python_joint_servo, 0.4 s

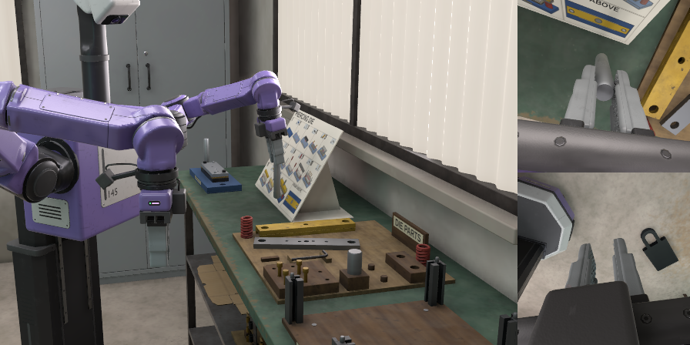R joints 165 51 20 110 -26 -94 27, 451 -328 988, 0 0 -100, 50 -87 0, 22. L joints 92 124 109 134 51 126 16, 273 493 964, 11 14 -98, 77 -63 0, 19. Torso joints 654. Base. Camera 1085 -1190 1404, -45 86 -25, 89 46 0
right.servo_j([2.872, 0.885, 0.350, 1.914, -0.450, -1.643, 0.469])
right.gripper.move(0.022)
left.servo_j([1.607, 2.167, 1.903, 2.343, 0.882, 2.196, 0.279])
left.gripper.move(0.019)
torso.move(0.654)
base.move(0.000, 0.000, 0.000)

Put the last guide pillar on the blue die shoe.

right.servo_j([2.871, 0.883, 0.351, 1.912, -0.449, -1.643, 0.469])
left.servo_j([1.607, 2.169, 1.907, 2.345, 0.882, 2.199, 0.277])
left.gripper.move(0.000)
base.move(0.000, 0.000, 0.217)
